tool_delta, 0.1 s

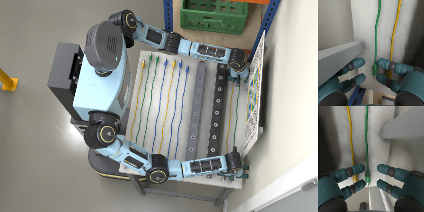R 252 1833 323, 12 99 -2, 98 -12 -14, 21, tips 19 -19 109, 19 19 109, -19 19 109, -19 -19 109. L 323 1836 779, 24 97 -4, -96 25 15, 21, tips 19 19 109, 19 -19 109, -19 -19 109, -19 19 109. Base. Camera 1849, -4 94 33, 100 4 0

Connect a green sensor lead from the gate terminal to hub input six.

R497497516503500502500t500500500i500500500m500500500r500500500 L500503506494500499501t500500501i500500500m500500500r500500500 B500500500
